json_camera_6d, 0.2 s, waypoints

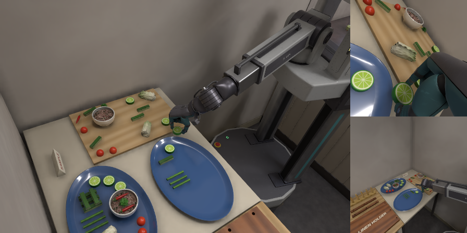R 7 50 1123, -7 72 69, -89 -36 28, 18, tips 15 18 122, 15 69 123, 7 33 76, -8 29 69, -17 31 61. Base. Camera 879, 9 -71 -70
{"arm": {"position": [0.007, 0.050, 1.123], "rotation": [-0.450, 0.591, -0.669, -0.890, -0.358, 0.283], "gripper": 0.018, "thumb": [0.015, 0.018, 0.122], "index": [0.015, 0.069, 0.123], "middle": [0.007, 0.033, 0.076], "ring": [-0.008, 0.029, 0.069], "little": [-0.017, 0.031, 0.061]}, "base": [0.000, 0.000, 0.000]}

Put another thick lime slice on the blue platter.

{"arm": {"position": [0.024, 0.088, 1.099], "rotation": [-0.534, 0.551, -0.641, -0.843, -0.406, 0.353], "gripper": 0.003, "thumb": [0.015, 0.026, 0.121], "index": [0.016, 0.062, 0.122], "middle": [0.007, 0.033, 0.076], "ring": [-0.008, 0.029, 0.067], "little": [-0.016, 0.031, 0.062]}, "base": [0.000, 0.000, 0.000]}
